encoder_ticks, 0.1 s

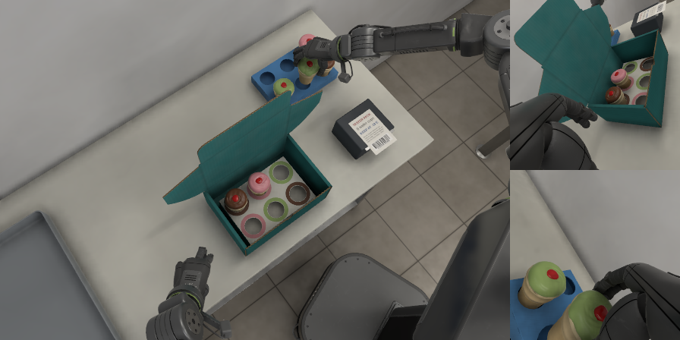R joints 86 63 -113 84 63 -21 35, 609 -376 125, 14 1 -99, 98 14 14, 52, tips 13 6 105, 20 71 105, 6 71 105, -8 34 51, -18 33 46. L joints 107 66 -116 105 115 -46 -35, 499 238 238, 0 0 -100, -47 88 0, 79, tips 13 7 104, 20 -85 106, 5 -85 106, -8 -34 56, -18 -32 50. Torso joints 861. Base. Camera 371 253 1139, 18 -28 -94, -83 -55 1
3022,2762,766,3000,2770,1810,2445,52,13,6,105,20,71,105,6,71,105,-8,34,51,-18,33,46,3264,2799,732,3243,3355,1525,1649,79,13,7,104,20,-85,106,5,-85,106,-8,-34,56,-18,-32,50,861,0,0,2048

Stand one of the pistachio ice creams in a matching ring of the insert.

3077,2875,789,3173,2718,1717,2478,37,13,11,105,20,70,105,6,68,105,-8,34,50,-18,34,45,3265,2800,731,3244,3354,1526,1650,79,13,7,105,20,-85,106,5,-85,106,-8,-34,55,-17,-32,50,861,0,0,2048
